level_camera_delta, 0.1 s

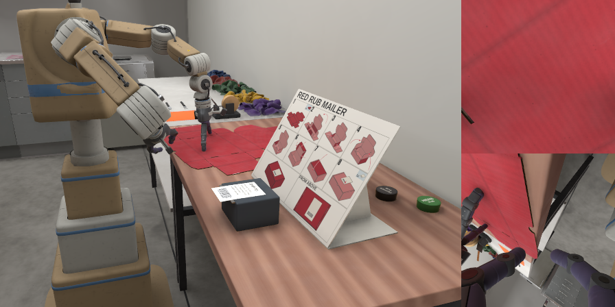R -224 453 1293, 9 60 79, -80 52 -30, 28, tips 0 -23 146, 0 22 146. L -89 506 1460, 8 100 0, -6 0 -100, 126, tips 0 102 126, 0 -104 127. Base. Camera 502, 0 35 94, 100 0 0

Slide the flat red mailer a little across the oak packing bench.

R500500500500500500499t500500499i500500500 L494503499500505502500t500500499i500501501 B500500500
